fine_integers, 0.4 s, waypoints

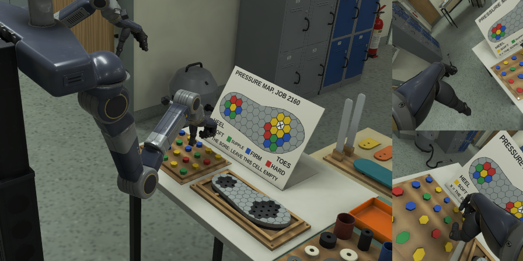R 532 -73 927, 0 0 -100, 96 29 0, 21, tips 17 22 106, 17 72 107, 6 43 74, -10 40 66, -22 39 60. L 473 251 1170, 0 0 -100, -100 0 0, 96, tips 15 12 123, 21 -106 124, 4 -106 125, -13 -107 122, -28 -104 102. Base. Camera -508 -1211 1846, 58 65 -49, 76 -64 6
53245,-7315,92666,-18737,-25213,1,2080,1692,2185,10637,1691,7195,10710,631,4336,7431,-972,4006,6611,-2159,3904,5953,47308,25095,117023,22199,-22192,-12,9600,1506,1199,12309,2109,-10567,12423,400,-10621,12530,-1254,-10690,12154,-2814,-10438,10222,0,0,0

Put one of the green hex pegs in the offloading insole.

53372,-7173,87842,-18838,-25125,31,2103,1713,2216,10603,1691,7209,10716,651,4342,7476,-973,4009,6627,-2114,3906,6026,47315,25100,117016,22208,-22199,-11,9600,1506,1199,12309,2109,-10566,12423,400,-10620,12530,-1253,-10690,12154,-2814,-10437,10222,4,-10,2
